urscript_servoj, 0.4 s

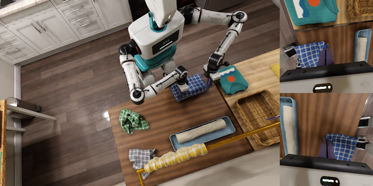R joints 88 23 -92 113 73 -92 15, 424 -59 900, 25 -6 -97, -94 24 -26, 3. L joints 92 43 -97 113 77 -76 -33, 478 150 900, 26 -6 -96, 93 -24 26, 2. Torso joints 346. Base. Camera 647 -385 1976, -36 7 -93, 53 84 -14
servoj([1.5345, 0.3961, -1.6004, 1.9767, 1.2727, -1.6109, 0.2644]) # right
rq_move(250) # right
servoj([1.6102, 0.7564, -1.6855, 1.9704, 1.3376, -1.3316, -0.5716]) # left
rq_move(250) # left
set_torso([0.346])
set_base([0.000, 0.000, 0.0000])

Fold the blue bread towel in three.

servoj([1.5169, 0.3173, -1.6506, 2.1397, 1.1730, -1.6846, 0.5021]) # right
rq_move(249) # right
servoj([1.5778, 0.8903, -1.7109, 2.2260, 1.1763, -1.3116, -0.4231]) # left
rq_move(249) # left
